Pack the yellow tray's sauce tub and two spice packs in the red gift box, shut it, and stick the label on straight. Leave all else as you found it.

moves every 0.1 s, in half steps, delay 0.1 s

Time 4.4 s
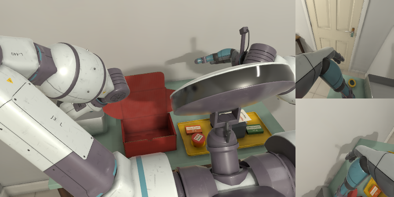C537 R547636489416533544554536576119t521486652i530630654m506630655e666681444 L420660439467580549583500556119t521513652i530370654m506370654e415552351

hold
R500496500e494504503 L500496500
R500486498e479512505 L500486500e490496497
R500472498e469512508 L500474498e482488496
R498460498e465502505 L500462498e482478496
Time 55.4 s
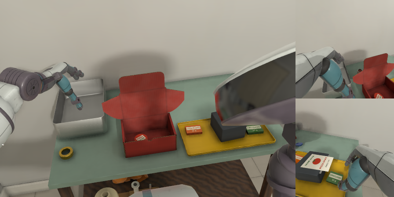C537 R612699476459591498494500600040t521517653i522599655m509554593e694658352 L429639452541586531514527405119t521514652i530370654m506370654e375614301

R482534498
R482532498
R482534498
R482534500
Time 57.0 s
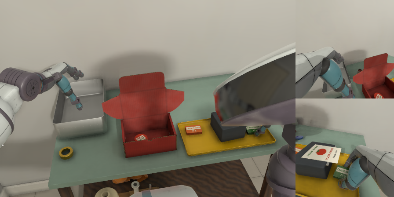C537 R603716476459591498494500600030t523522654i522591655m509554593e688668353 L428639451541586531514527405119t521514652i530370654m506370654e375614301

Rt499502499i500496499
Rt499507498i501491498m500500497
Rt499512497i501486497m500499496
Rt499514497i501486497
Rt500516497i502486497m500500496
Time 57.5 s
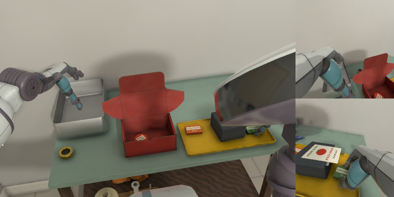C537 R603716476459591498494500600026t523524653i522587655m509554589e688668353 L428639451541586531514527405119t521514652i530370654m506370654e375614301

Rm500500496
Rm500500496
Rm500500496
hold
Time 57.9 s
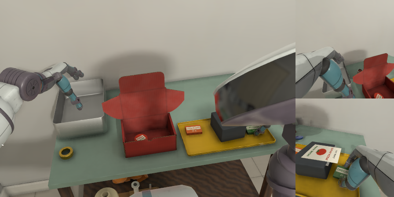C537 R603716476459591498494499600026t523525653i523587655m509553585e688668353 L428639451541586531514527405119t521514652i530370654m506370654e375614301

Rm500500496
hold
hold
R500490500t499515497m500501498
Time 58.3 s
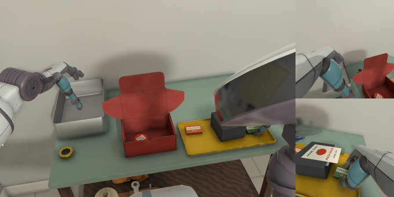C537 R603716476459591498494499600026t523525653i523587655m509554581e688668353 L428639451541586531514527405119t521514652i530370654m506370654e375614301

R500470500
R498436502
R492414499500498500500i502485497m500501499e514466516
R474402497
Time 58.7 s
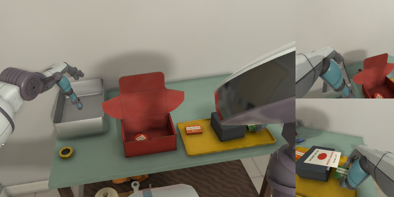C537 R602708476459591498494499600026t522525653i523587655m509555579e689666354 L429639452541586531514527405119t521514652i530370654m506370654e375614301

R452408496500496500500
R424430494498494500500
R404454493498492500500t503514498
R392474492500490500500
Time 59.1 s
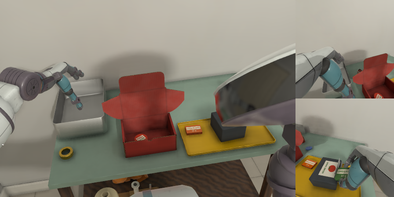C537 R594692475459591497492499600026t521525653i523587655m509555578e688662360 L429639451541586531514527405119t521514652i530370654m506370654e375614301

R388482491500490500500
R388490491500490500500
R388490491500490500500e437522550
R388490491500492502500e435518550
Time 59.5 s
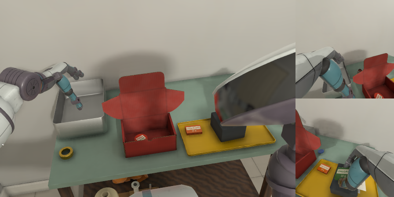C537 R569688473460591494484500599026t522525653i523587655m509555578e676668370 L429639452541586531514527405119t521514652i530370654m506370654e375614301

R390488491500492502500
R390492491500490500500
R388492491502490500500
R388492491502490500500
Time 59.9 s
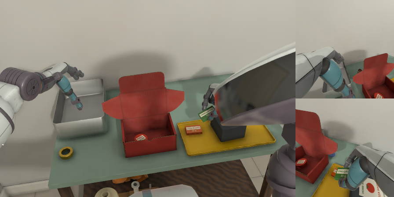C537 R546686471460591491478500597026t522525653i523587655m509555578e662672380 L429639452541586531514527405119t521514652i530370654m506370654e375614301

R388494489500490500500
R390494489500490500500e422506542
R388500489500490500500e420504538
R388502489502490500500e419506533
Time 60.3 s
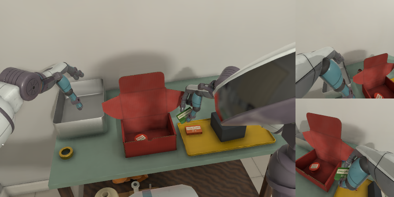C537 R523685469461591488471500596026t522525653i523587655m509555578e645675389 L428640452541586531514527405119t521514652i530370654m506370654e375614301

R390504489502488500500t503515498i501486497
R396522490500488500500
R408542494500490502500
R437572500
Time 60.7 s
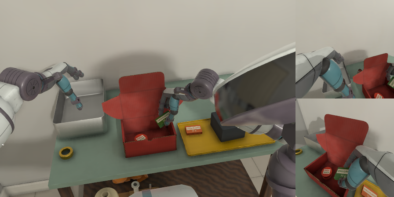C537 R501688466462591485463500593026t523525653i522587655m509555578e628676395 L428639452541586531514527405119t521514652i530370654m506370654e375614301

R469592506502498500500
R491592507e493528479
R499580506e501522480
R501560506e502518484
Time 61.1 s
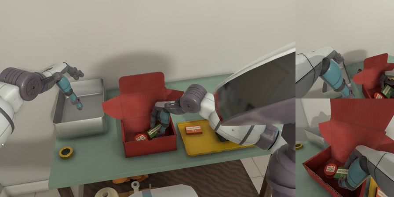C537 R494705467463592484461500592026t524525653i522587655m509555578e621682393 L429639452541586531514527405119t521514652i530370654m506370654e375614301

R502552502
R500540500
R502532500t500515497
R502520500
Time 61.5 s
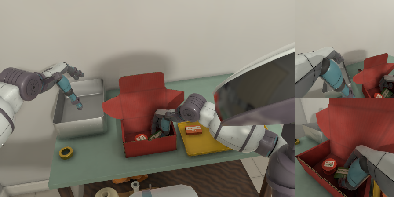C537 R494714468462591484461500592026t524525653i522587655m509555578e621685390 L428639452541586531514527405119t521514652i530370654m506370654e375614301

hold
hold
R498502500
hold
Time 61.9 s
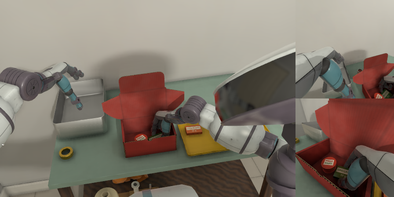C537 R495716468462591485461499592026t523525653i522587655m509555578e621686389 L429639452541586531514527405119t521514652i530370654m506370654e375614301

hold
R500500500t500507499i501493499
Rt500499500i500499500
Ri500501500
hold
